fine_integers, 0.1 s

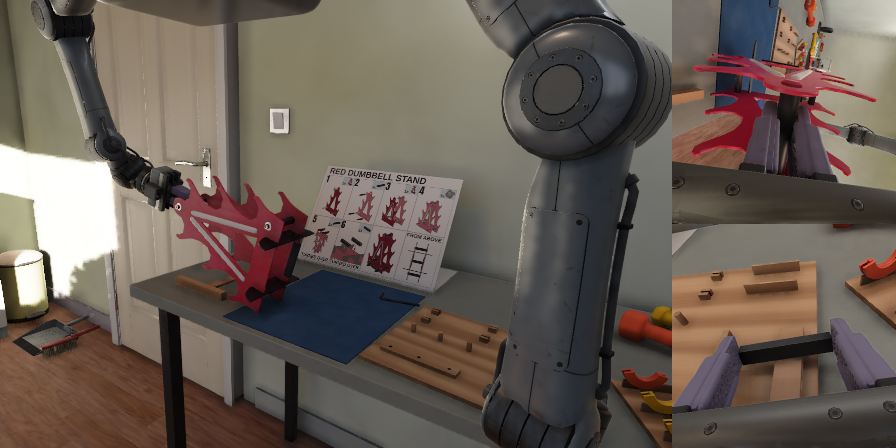R 232 -454 35, 93 10 -36, 11 -99 0, 80. L 242 335 195, 19 -94 -30, 0 -31 95, 14. Base. Camera -415 -477 400, 82 52 -24, 54 -84 4
23238,-45411,3452,-25342,-1384,-17468,8035,24176,33492,19493,18740,1261,1807,1446,0,0,0

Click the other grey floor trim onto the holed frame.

23236,-45310,3261,-25408,-1377,-17367,9400,24195,33559,19617,18731,1252,1793,0,4,-4,0
